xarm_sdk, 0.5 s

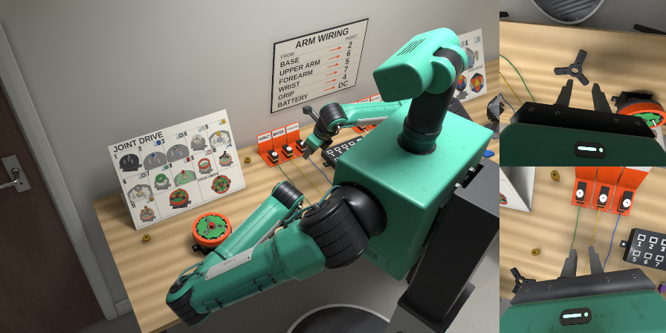R 473 -223 945, 34 3 -94, 8 -100 0, 23. L 350 72 889, 20 -13 -97, 40 92 -4, 38. Base. Camera -191 769 1996, 50 -52 -69, -72 -70 1
right.set_servo_cartesian([472.9, -223.3, 945.3, 180.0, -19.9, 4.6])
right.set_gripper_position(178)
left.set_servo_cartesian([349.7, 72.3, 889.5, -177.7, 13.6, 157.2])
left.set_gripper_position(295)
base.move(0.0, 0.0, 0.0)

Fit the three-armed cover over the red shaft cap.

right.set_servo_cartesian([473.0, -223.2, 945.2, 179.9, -19.9, 4.7])
left.set_servo_cartesian([334.6, 65.4, 834.7, -180.8, 17.6, 143.6])
